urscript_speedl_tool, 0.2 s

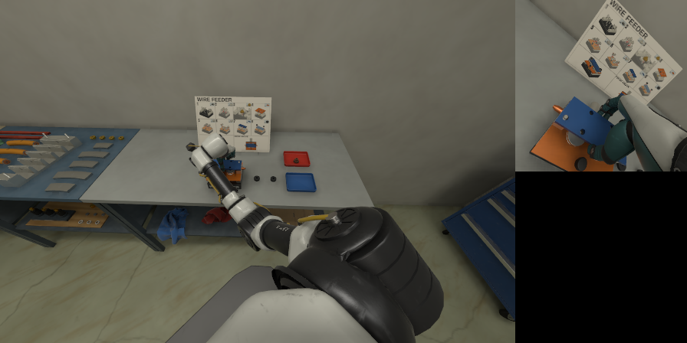R -154 568 574, 0 100 0, 4 0 100, 52, tips 15 14 125, 24 81 126, 6 81 126, -10 43 56, -22 42 51. Base. Head -43 47. Camera 675, 0 73 68, 100 0 0

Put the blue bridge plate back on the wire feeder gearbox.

speedl(in_tool([0.000, 0.000, 0.024, 0.00, 0.00, 0.00]), a=5)
rq_move(155)
set_thumb([0.000, 0.000, 0.000])
set_index([0.000, 0.000, 0.000])
set_middle([0.000, 0.000, 0.000])
set_ring([0.000, 0.000, 0.000])
set_little([0.000, 0.000, 0.000])
set_base([0.000, 0.000, 0.00])
set_head([0.00, 0.00])
